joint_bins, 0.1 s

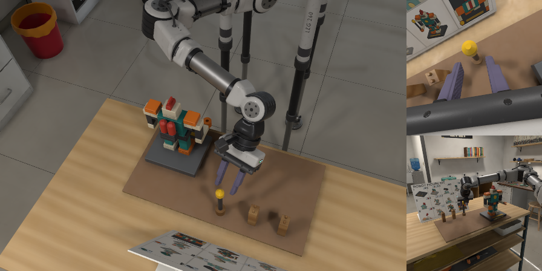R joints 36 103 -94 107 -114 80 89, 826 116 118, 56 -14 -82, -24 -97 0, 36. Torso joints 640. Base. Camera 1264 283 1025, -51 -26 -82, -39 92 -5

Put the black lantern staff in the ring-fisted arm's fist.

127 125 124 124 125 125 127 83 128 128 128 128
